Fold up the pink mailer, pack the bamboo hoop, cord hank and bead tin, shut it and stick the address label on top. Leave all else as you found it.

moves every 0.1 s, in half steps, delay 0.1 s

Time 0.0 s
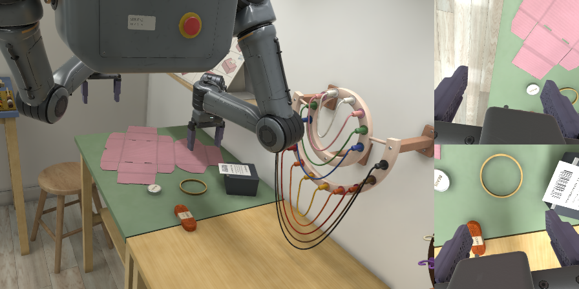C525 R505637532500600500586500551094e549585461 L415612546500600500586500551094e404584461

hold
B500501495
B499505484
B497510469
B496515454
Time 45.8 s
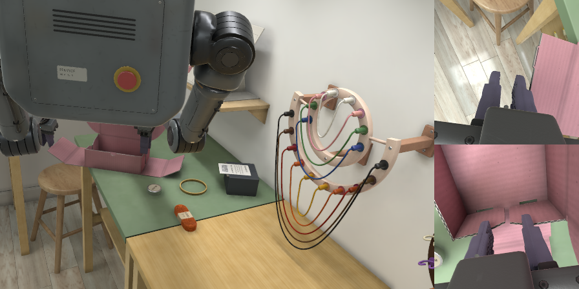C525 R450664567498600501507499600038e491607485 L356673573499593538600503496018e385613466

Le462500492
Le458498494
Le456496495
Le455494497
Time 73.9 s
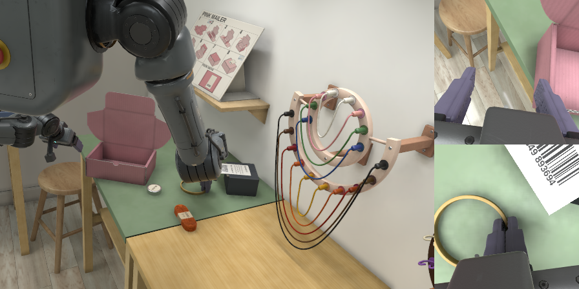C525 R512680534509596526594500466005e501599435 L387657542505571571600500492077e328603436

hold
hold
hold
R498478501
R498450501e505504487
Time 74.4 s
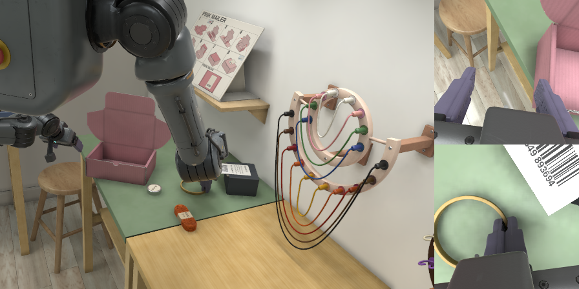C525 R512679534509596525594500466005e501599436 L387657542505571571600500492077e328603436

R499424498504500500505e502506480
R499408498507500501500
R477416501510496502500
R447436509510492502500
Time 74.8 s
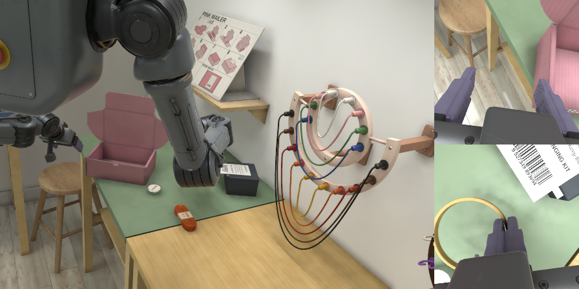C525 R511662534509595530594502466004e501600431 L387657542505571571600500492077e328603436

R421464518509490505500
R404488526509488505500
R399498528509488507500
R398500526509488507500
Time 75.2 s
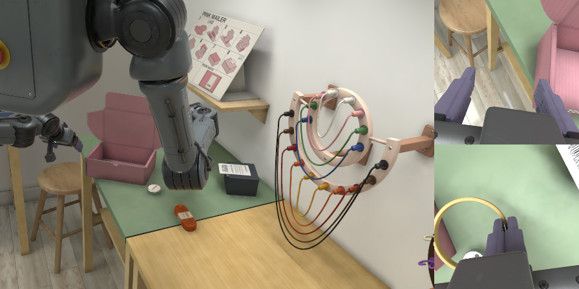C525 R493655538503593537597507475004e495602430 L387657542505571571600500492077e328603436

R398500526509488505500
R398498526507488506500
R400498525501490502500
R402502524494492496500
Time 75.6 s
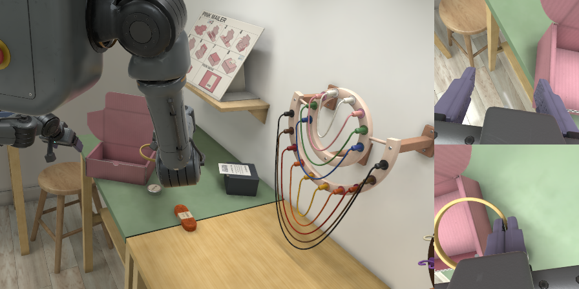C525 R470655544496591541598512484004e490602433 L387657542505571571600500492077e328603436

R402502524491492493500
R404500524488492492500
R405500523485494491500
R409508521488494492500
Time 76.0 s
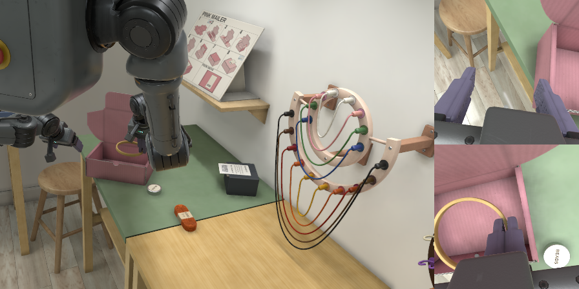C525 R449655549499594534599505489004e482599445 L387657542505571571600500492077e328603436

R429534517491496493500
R456566508494498496500
R480588504497498499500
R496592500
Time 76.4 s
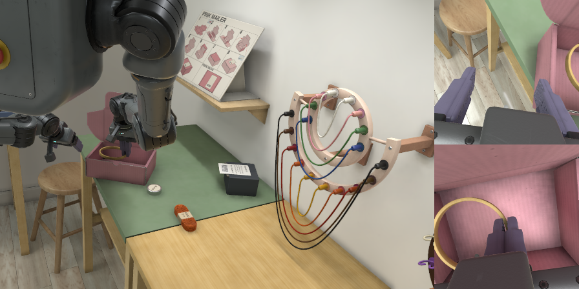C525 R435665553502596527600500491004e472592458 L387657542505571571600500492077e328603436

R502570499
R502542499
R500518500
hold
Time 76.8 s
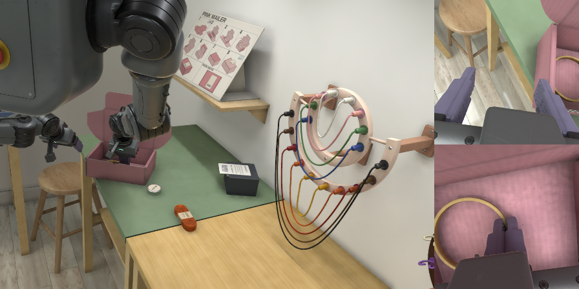C525 R435679553502596527600500492004e467588462 L387657542505571571600500492077e328603436

hold
R501502497500500500540
R501502497500500500540
R501502497498500501540
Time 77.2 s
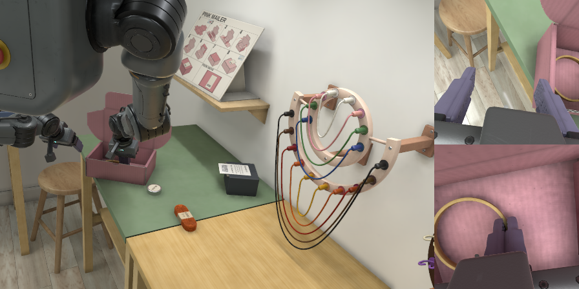C525 R435679553502596528600500492004e467589462 L387657542505571571600500492077e328603436

R499502498498500501540
R500502500500500500540
R500502500500500500540
R500500500500502500539
